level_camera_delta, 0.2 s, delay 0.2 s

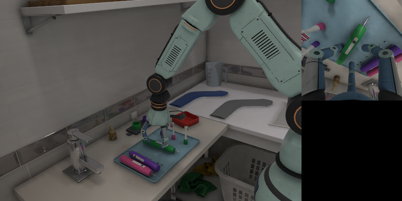R -2 524 812, -7 100 5, -57 0 -82, 58, tips 0 -37 147, 32 18 146, -32 18 146. Base. Camera 573, -2 39 92, 100 6 0

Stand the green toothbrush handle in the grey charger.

R498523500500500500501t500500499i500500500m500500500 B500500500
